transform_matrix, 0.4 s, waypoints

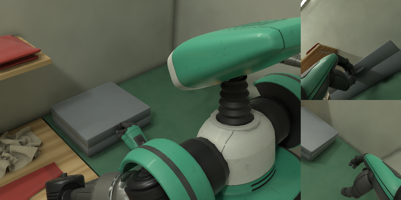R 510 -332 171, 11 6 -99, 99 6 11, 66, tips 15 7 125, 24 88 126, 6 88 125, -10 40 66, -21 39 59. L 516 -12 62, 87 2 -49, -48 -1 -87, 8, tips 16 -38 123, 23 -60 124, 7 -61 127, -10 -43 56, -22 -42 50. Base. Camera -194 457 789, 63 -53 -56, -64 -77 0
right matrix: -0.067 0.992 0.108 0.510 0.996 0.061 0.062 -0.332 0.055 0.112 -0.992 0.171; gripper: 0.066; thumb: 0.015 0.007 0.125; index: 0.024 0.088 0.126; middle: 0.006 0.088 0.125; ring: -0.010 0.040 0.066; little: -0.021 0.039 0.059
left matrix: 0.027 -0.485 0.874 0.516 -1.000 -0.012 0.024 -0.012 -0.001 -0.874 -0.485 0.062; gripper: 0.008; thumb: 0.016 -0.038 0.123; index: 0.023 -0.060 0.124; middle: 0.007 -0.061 0.127; ring: -0.010 -0.043 0.056; little: -0.022 -0.042 0.050
base: 0.000 0.000 0.000

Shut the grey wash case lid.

right matrix: -0.067 0.992 0.108 0.510 0.996 0.060 0.062 -0.332 0.055 0.112 -0.992 0.171; gripper: 0.096; thumb: 0.015 -0.012 0.123; index: 0.024 0.106 0.124; middle: 0.006 0.107 0.126
left matrix: 0.016 -0.619 0.785 0.487 -1.000 -0.023 0.003 -0.014 0.016 -0.785 -0.619 0.092; gripper: 0.038; thumb: 0.015 -0.020 0.124; index: 0.023 -0.078 0.126; middle: 0.006 -0.076 0.126; ring: -0.010 -0.042 0.061; little: -0.021 -0.040 0.055
